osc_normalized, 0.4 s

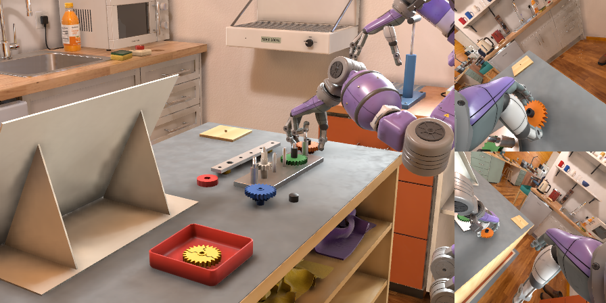R 353 38 215, 0 0 -100, 100 0 0, 96, tips 15 -12 123, 21 106 124, 4 106 125, -13 107 122. L 494 225 26, 0 0 -100, -96 27 0, 56, tips 15 -10 125, 24 -81 125, 6 -81 125, -10 -40 61. Base. Camera 208 1703 489, 31 -90 -31, -95 -32 -1

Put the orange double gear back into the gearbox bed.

[0.000, 0.000, 0.000, 0.000, 0.000, 0.000, -1.00, 0.000, 0.000, 0.000, 0.000, 0.000, 0.000, 0.000, 0.000, 0.000, 0.000, 0.000, 0.000, -0.002, 0.007, 0.175, 0.001, 0.000, 0.015, 0.13, 0.000, 0.000, 0.000, 0.000, -0.007, 0.006, 0.000, 0.000, 0.000, 0.000, -0.007, -0.020, 0.000, 0.000, 0.000]
